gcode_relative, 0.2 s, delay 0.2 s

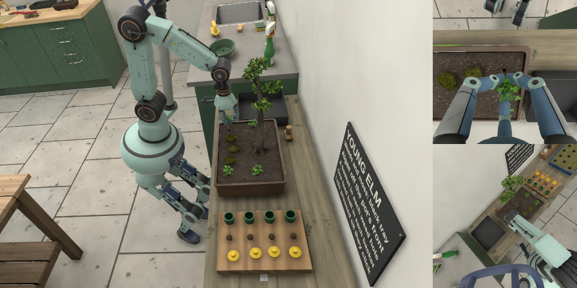R 303 80 132, 0 0 -100, 12 99 0, 3, tips 0 -9 144, 8 4 144, -9 5 145. Base. Camera 772 -783 911, -39 62 -68, 89 43 -12

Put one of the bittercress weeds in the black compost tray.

G91 G1 X7.3 Y29.5 Z2.5 A0.0 B-0.3 C2.8 S0.0
